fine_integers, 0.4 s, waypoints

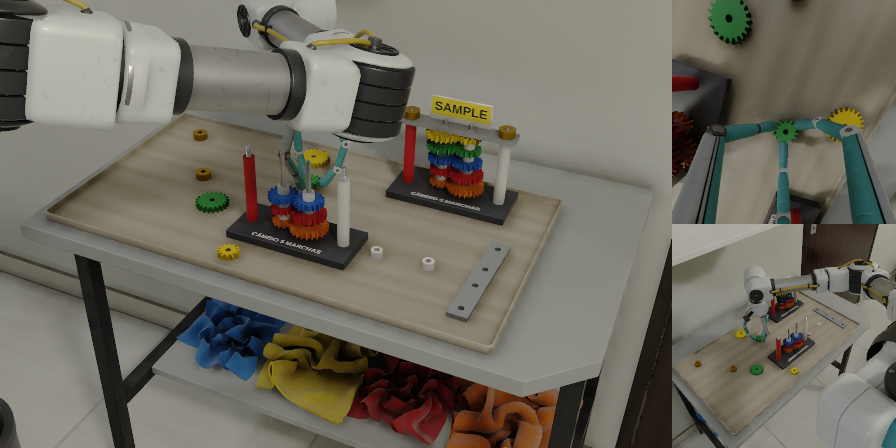R 632 -156 25, 0 0 -100, 100 -9 0, 30, tips 0 -19 198, 20 13 199, -18 9 198. Base. Camera -379 -822 739, 71 43 -55, 52 -85 0
63187,-15556,2470,23202,21174,-58,2984,0,-1929,19841,2022,1314,19894,-1838,921,19831,0,0,0

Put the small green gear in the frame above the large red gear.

60234,-16912,10840,23146,21280,1,1484,0,-1225,19737,1031,498,19594,-928,699,19628,7,16,0
